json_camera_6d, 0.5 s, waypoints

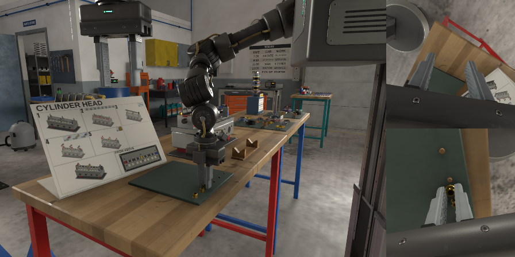R 36 168 771, 0 98 21, 85 11 -52, 13. L -129 -87 445, 0 98 20, -97 -5 23, 48. Base. Camera 343, 0 -98 -21
{"right": {"position": [0.036, 0.168, 0.771], "rotation": [0.530, -0.178, 0.829, 0.848, 0.107, -0.519], "gripper": 0.013}, "left": {"position": [-0.129, -0.087, 0.445], "rotation": [-0.231, 0.200, -0.952, -0.973, -0.047, 0.226], "gripper": 0.048}, "base": [0.000, 0.000, 0.000]}

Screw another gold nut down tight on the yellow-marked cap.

{"right": {"position": [0.036, 0.153, 0.772], "rotation": [0.487, -0.183, 0.854, 0.873, 0.097, -0.477], "gripper": 0.000}, "left": {"position": [-0.129, -0.087, 0.445], "rotation": [-0.231, 0.200, -0.952, -0.973, -0.046, 0.226], "gripper": 0.048}, "base": [0.000, 0.000, 0.000]}
